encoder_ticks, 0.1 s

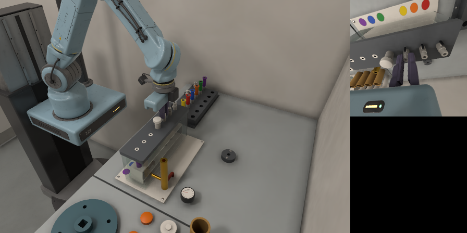R joints -17 25 -23 107 -3 59 -28, 530 -6 992, 2 0 -100, 0 100 0, 10. Torso joints 492. Camera 857 -538 1464, -38 69 -62, 88 48 0
1853,2328,1781,3263,2012,2715,1728,10,492

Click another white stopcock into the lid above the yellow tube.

1854,2327,1782,3262,2009,2722,1726,0,491
